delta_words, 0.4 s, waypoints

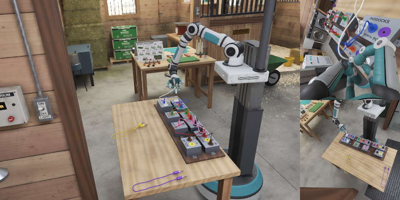R 184 743 1785, 3 56 -83, 27 79 55, 30, tips 0 28 99, 26 -8 109, 15 13 148, -10 17 149, -26 -8 108. Base. Camera 891, -2 42 91, 100 5 0

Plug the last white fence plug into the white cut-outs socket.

R down 34 near 1 tipaway 0 close 16t500500500i500500500m493499498r508498497l500500500 B500500500
